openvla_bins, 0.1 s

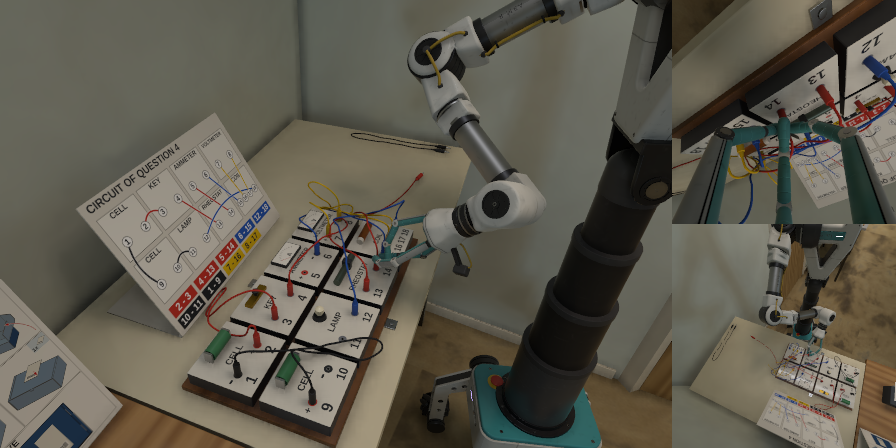R 91 65 970, -66 33 67, -75 -38 -55, 15, tips 0 -7 200, 10 8 197, 18 -11 178. Base. Camera 711, 0 -80 -60

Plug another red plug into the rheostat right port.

128 128 128 128 128 128 18 128 132 126 128 128 128 128 128 128 128 128 128
